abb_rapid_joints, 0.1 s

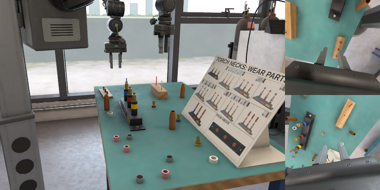R joints 114 5 -121 90 -62 24 -114, 546 -74 268, 0 0 -100, 95 32 -1, 34. L joints 104 16 -120 127 -61 -4 91, 396 139 173, 0 0 -100, -96 26 0, 34. Torso joints 831. Base. Camera -170 -965 414, 53 79 -31, 83 -55 1
T_ROB_R: MoveAbsJ [113.9,5.1,-120.6,90.0,-61.8,24.0,-114.0], vmax, fine, tool0;
T_ROB_R: g_MoveTo 33.8;
T_ROB_L: MoveAbsJ [104.0,16.3,-119.7,126.7,-61.3,-3.8,90.6], vmax, fine, tool0;
T_ROB_L: g_MoveTo 34.1;
Set_torso [831.4];
Set_base [0.0,0.0,0.0];

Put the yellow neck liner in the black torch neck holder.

T_ROB_R: MoveAbsJ [107.4,-0.4,-122.5,80.4,-60.8,22.1,-111.3], vmax, fine, tool0;
T_ROB_L: MoveAbsJ [103.9,16.3,-119.8,126.6,-61.3,-3.9,90.4], vmax, fine, tool0;
